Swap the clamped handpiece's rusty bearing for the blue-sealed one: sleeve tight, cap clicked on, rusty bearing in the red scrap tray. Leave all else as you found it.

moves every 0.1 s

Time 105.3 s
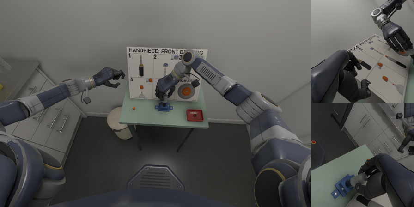C558 R514645348501600500403501474019t515530623i521565625m504563625r488560621l472562610e584593300 L457633366562570534439571466016t517475607i517431608m506456574r490460566l479461560e385579279 E503558

R501500498501553500500t503524491i499483494m501493497e531521466
R500500498501551500500t504527490i499482494m501492497e519525466
R500500499500550500500t505532487i499479493m500490496e506528468
R500500499500549501500t506532486i499479492
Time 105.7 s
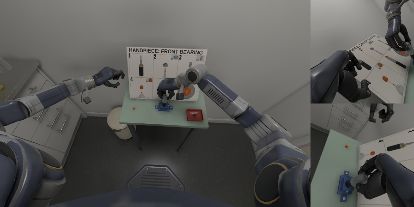C558 R514645348501600500413501550018t513531624i522564625m504563625r488559622l472561610e592605286 L457633366562570535439571466016t517475607i517431608m506456574r490460566l479461560e385579279 E503558

R500500499500549500500i498480492
R500500500500550500500
R500500500501552499500
R501500500501548499500
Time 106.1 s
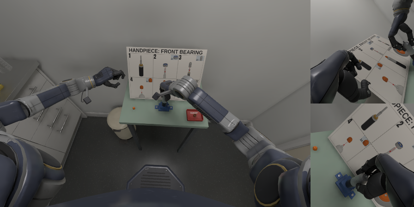C558 R513645348499600500472500596018t514531624i521564625m503562625r488559622l472561610e585614279 L457633366562570535439571466016t517475607i517431608m506456574r490460566l479461560e385579280 E503558

R501500500500540499500
R502499500500534499500e477501514
R502499500500531499500
R503499500500531499500t510532486m501489495
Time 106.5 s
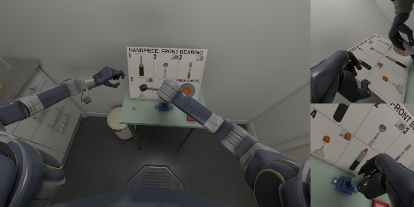C558 R513645348499600500523500597018t509531623i521563625m503564625r488559622l472561610e574617282 L457633366562570535439571466016t517475607i517431608m506456574r490460566l479461560e386579279 E503558

R503499500500532499500
R503499499500532499500
R503499499499532500500t514532486e475491517
R503499499499532500500
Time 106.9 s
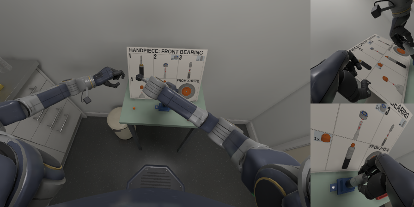C558 R514645348499600500565500576016t508531623i521563625m503561624r488559622l472561610e564615288 L457633366562570535439571466016t517475607i517431608m506456574r490460566l479461560e386579279 E503558

R501499499500531500500
R500499499500524499500t517532486m501492497
R499499500500511500500i499480492m501495498
R499499501500503500500
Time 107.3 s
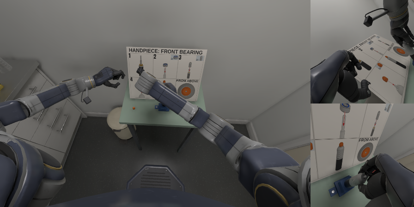C558 R514645348500600501584500555013t507533623i521564625m504558623r488559622l472561610e555613292 L457633366562570535439571466016t517475607i517431608m506456574r490460566l479461560e385579280 E503558

Rt519530487i499479492m500497499
hold
R500500500
Rt520530486
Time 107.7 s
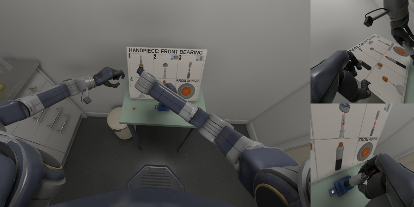C558 R514645348500600501584499555013t509533623i521564625m504558623r488559622l472561610e555613292 L457633366562570535439571466016t517475607i517431608m506456574r490460566l479461560e385579280 E503558

R500500500
hold
R499499501t513519494i499487496m500499500 L501501498499499502500t500499500i500501500
R498499503t502503499i500497499m500501500 L503506495497498505500
R498499503t499499500i500501500m500502500r500501500l500501500 L506510492494497507500
